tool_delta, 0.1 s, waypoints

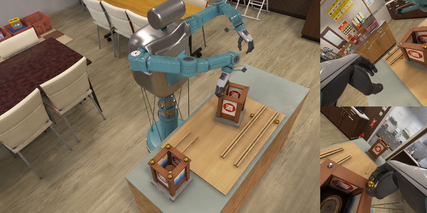R 273 1046 1064, 0 100 0, -67 0 -74, 18, tips 15 30 124, 24 64 125, 6 63 125. L 459 947 1350, 0 100 -1, -73 0 69, 35, tips 15 -22 124, 24 -72 125, 6 -71 125. Base. Camera 2101, -7 73 68, 100 10 0

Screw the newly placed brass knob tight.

R500500500501500499485t500502500i500499499m500499499 L501500500500500500499t500501500i500500500m500500500 B500500500
